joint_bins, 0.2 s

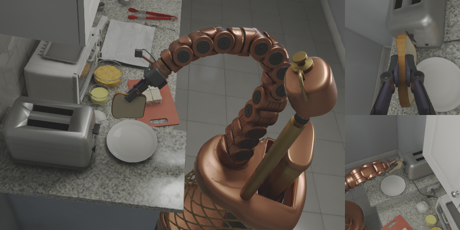R joints -24 -3 10 24 8 16 1, 485 239 279, 49 62 -61, 41 -78 -47, 8. Torso joints 606. Camera 221 988 1208, 9 -62 -78, -93 -33 16

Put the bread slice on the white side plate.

142 125 148 139 120 120 114 24 128
